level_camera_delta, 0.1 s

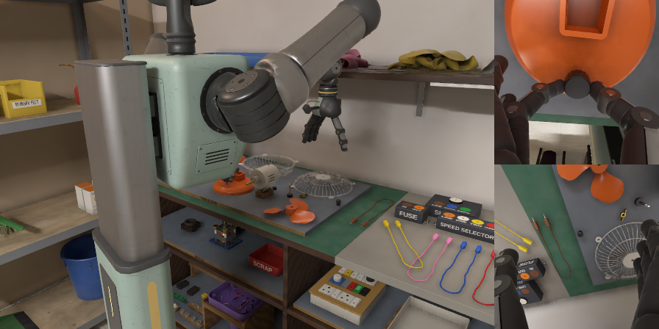R 248 322 1192, 0 100 0, -59 0 80, 126, tips 0 -75 145, 23 74 147, 0 74 147, -23 74 147. L -94 515 1405, -1 100 -2, 78 -1 -63, 23, tips 0 22 145, 23 -77 145, 0 -19 146, -23 -77 145. Base. Camera 1369, -1 31 95, 100 2 0

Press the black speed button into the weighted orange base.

R500500500500500500500 L499508499500500501485t500491497i500500500m500515495r500500500
